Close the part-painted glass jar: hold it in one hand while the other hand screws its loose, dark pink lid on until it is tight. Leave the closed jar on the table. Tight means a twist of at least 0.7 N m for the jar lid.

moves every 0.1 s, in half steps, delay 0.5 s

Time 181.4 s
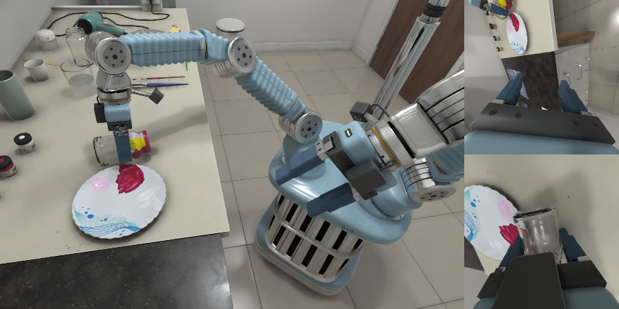C547 R443622366498597477464521591074e509585423 L531585311431573497571566475072e639563352

R523456516500500500504
R530438524
R534426529500500500503
R536420531
R536426529
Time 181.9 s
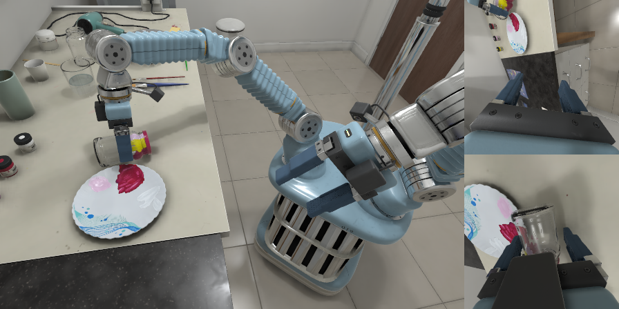C547 R444621367498597477464521591086e509585423 L531585311431573497571566475072e639563352

R528442522
R519462515
R509480509
hold
hold
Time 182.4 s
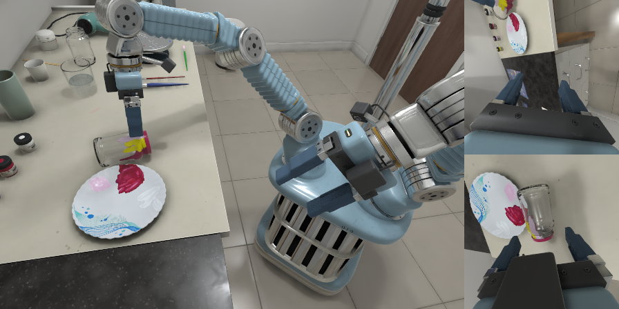C547 R452604374498597477465521591093e514580426 L531585311431573497571566475072e639563352

hold
hold
hold
hold
hold
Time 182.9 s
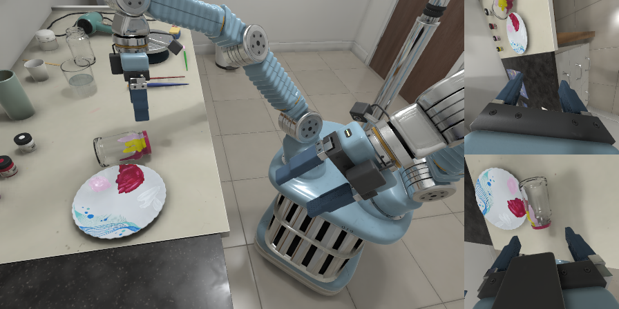C547 R455598376498597477465521591093e516578426 L531585311431573497571566475072e639563352

hold
hold
hold
hold
hold
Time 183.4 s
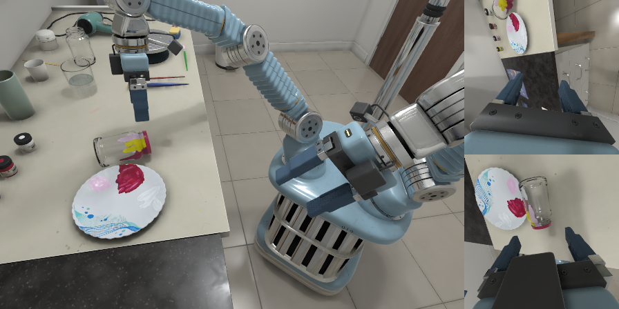C547 R455598376499597477465521591093e516578426 L531585311431573497571566475072e639563352

hold
hold
hold
hold
hold
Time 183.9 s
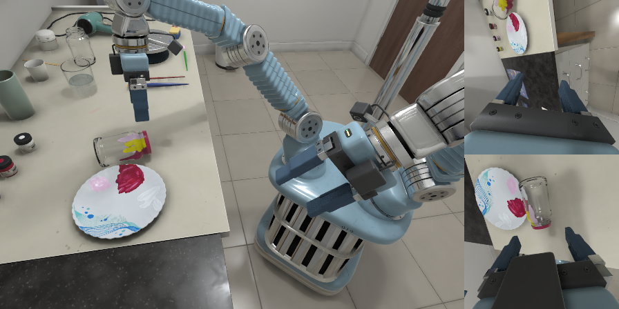C547 R455598376499597477465521591093e516578426 L531585311431573497571566475072e639563352

done
